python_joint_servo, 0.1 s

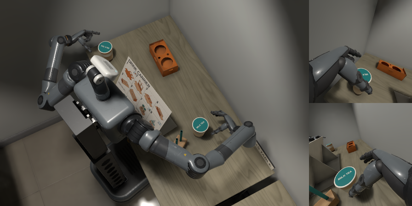R joints 31 80 -42 78 150 -81 -36, 460 -344 149, -54 59 -60, 73 69 2, 96, tips 17 -13 122, 29 106 123, 6 106 125, -18 107 121. L joints -51 16 61 134 107 -64 5, 258 482 214, 50 -61 -62, -84 -52 -16, 70, tips 17 13 122, 29 -105 124, 6 -44 75, -13 -40 67. Torso joints 699. Base. Camera -148 -685 1792, 24 35 -90, 77 -64 -4
right.servo_j([0.539, 1.400, -0.741, 1.359, 2.617, -1.415, -0.632])
right.gripper.move(0.096)
right.move_thumb(0.017, -0.013, 0.122)
right.move_index(0.029, 0.106, 0.123)
right.move_middle(0.006, 0.106, 0.125)
right.move_ring(-0.018, 0.107, 0.121)
left.servo_j([-0.893, 0.279, 1.057, 2.331, 1.864, -1.109, 0.084])
left.gripper.move(0.070)
left.move_thumb(0.017, 0.013, 0.122)
left.move_index(0.029, -0.105, 0.124)
left.move_middle(0.006, -0.044, 0.075)
left.move_ring(-0.013, -0.040, 0.067)
torso.move(0.699)
base.move(0.000, 0.000, 0.000)

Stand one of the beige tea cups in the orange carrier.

right.servo_j([0.539, 1.399, -0.741, 1.358, 2.616, -1.415, -0.632])
right.move_thumb(0.017, -0.012, 0.122)
right.move_index(0.029, 0.106, 0.124)
right.move_middle(0.006, 0.107, 0.125)
left.servo_j([-0.865, 0.228, 1.072, 2.318, 1.738, -1.121, 0.200])
